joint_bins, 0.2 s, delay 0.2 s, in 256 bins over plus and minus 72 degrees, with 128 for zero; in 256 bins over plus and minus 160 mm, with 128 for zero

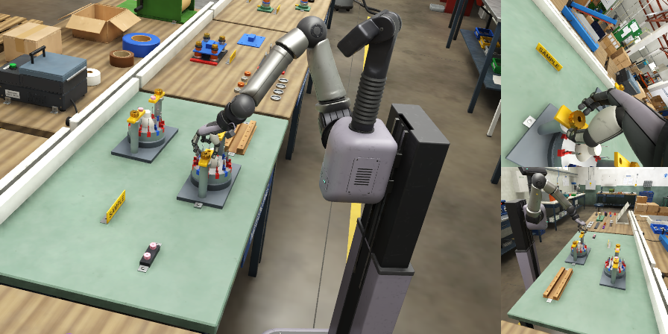R joints 163 20 15 129 -91 -38 104, 453 -161 172, -1 0 -100, 91 -41 -1, 36, tips 13 15 104, 20 63 105, 5 63 105, -8 34 55. Torso joints 775. Base. Camera 536 1289 1000, -13 -85 -51, -99 9 11

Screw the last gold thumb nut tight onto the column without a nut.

126 148 130 123 149 128 71 110 128 128 128 128 128 128 128 128 128 128 128 128 128 128 128 128
